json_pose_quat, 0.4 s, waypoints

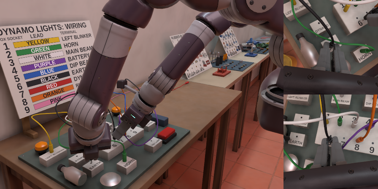R 497 257 86, 55 22 -81, 36 -93 -1, 11. L 481 386 83, 44 -37 -82, -63 -78 1, 11. Base. Camera 20 777 468, 56 -75 -34, -80 -60 0
{"right": {"position": [0.497, 0.257, 0.086], "rotation": [0.060, -0.935, -0.172, -0.305], "gripper": 0.011}, "left": {"position": [0.481, 0.386, 0.083], "rotation": [0.105, 0.900, -0.316, 0.281], "gripper": 0.011}, "base": [0.000, 0.000, 0.000]}

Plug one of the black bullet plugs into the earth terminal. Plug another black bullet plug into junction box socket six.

{"right": {"position": [0.512, 0.263, 0.083], "rotation": [0.060, -0.934, -0.172, -0.306], "gripper": 0.000}, "left": {"position": [0.493, 0.378, 0.078], "rotation": [0.104, 0.900, -0.315, 0.281], "gripper": 0.000}}
